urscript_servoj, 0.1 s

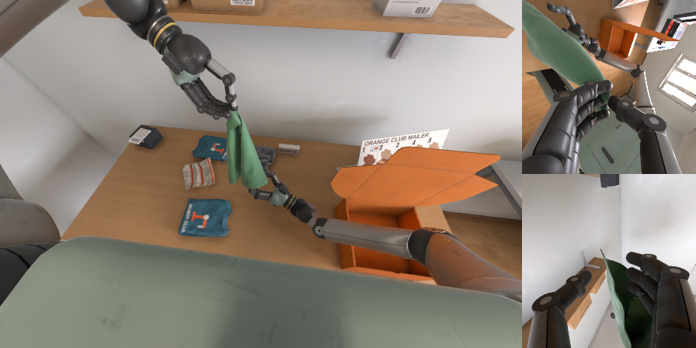R joints 36 33 -99 88 39 24 -41, 476 76 1036, 43 89 17, -90 44 1, 47, tips 0 -33 145, 23 32 147, 0 32 147, -23 32 147. L joints 108 56 -81 108 -72 53 -105, 444 121 1387, -24 -69 -69, 13 -72 68, 0, tips 0 7 143, 23 -5 145, 0 -11 146, -23 -5 144. Torso joints 919. Base. Head 7 57. Camera 124 10 1631, 53 7 -84, 13 -99 0
servoj([0.6292, 0.5700, -1.7346, 1.5386, 0.6783, 0.4125, -0.7136]) # right
rq_move(159) # right
set_thumb([0.000, -0.033, 0.145]) # right
set_index([0.023, 0.032, 0.147]) # right
set_middle([0.000, 0.032, 0.147]) # right
set_ring([-0.023, 0.032, 0.147]) # right
servoj([1.8800, 0.9730, -1.4074, 1.8797, -1.2640, 0.9176, -1.8405]) # left
rq_move(255) # left
set_thumb([0.000, 0.007, 0.143]) # left
set_index([0.023, -0.005, 0.145]) # left
set_middle([0.000, -0.011, 0.146]) # left
set_ring([-0.023, -0.005, 0.144]) # left
set_torso([0.919])
set_base([0.000, 0.000, 0.0000])
set_head([0.1288, 0.9991])

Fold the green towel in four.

servoj([0.5756, 0.4849, -1.6894, 1.4203, 0.7437, 0.5005, -0.6935]) # right
rq_move(169) # right
set_thumb([0.000, -0.032, 0.145]) # right
set_index([0.023, 0.031, 0.147]) # right
set_middle([0.000, 0.031, 0.147]) # right
set_ring([-0.023, 0.031, 0.147]) # right
set_thumb([0.000, 0.003, 0.141]) # left
set_middle([0.000, -0.005, 0.144]) # left
set_ring([-0.023, -0.005, 0.145]) # left
set_base([0.000, 0.000, -0.0004])
set_head([0.1300, 0.9983])
